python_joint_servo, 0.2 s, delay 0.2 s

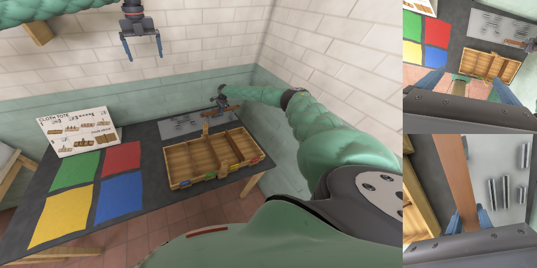R joints 71 44 -92 60 85 -69 -74, 933 -494 124, 0 0 -100, 100 2 0, 31. L joints 107 23 -90 90 -74 96 -112, 796 -26 659, 0 0 -100, 0 -100 0, 110. Torso joints 926. Base. Head -20 48. Camera 144 -32 862, 62 -23 -75, -34 -94 0
right.servo_j([1.234, 0.772, -1.601, 1.053, 1.479, -1.207, -1.283])
right.gripper.move(0.031)
left.servo_j([1.873, 0.408, -1.570, 1.579, -1.300, 1.684, -1.955])
left.gripper.move(0.110)
torso.move(0.926)
base.move(0.000, 0.000, 0.000)
head.move(-0.350, 0.837)

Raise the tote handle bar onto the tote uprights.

right.servo_j([1.306, 0.822, -1.601, 1.148, 1.489, -1.278, -1.245])
right.gripper.move(0.000)
left.servo_j([1.872, 0.409, -1.571, 1.580, -1.301, 1.683, -1.955])
torso.move(0.927)
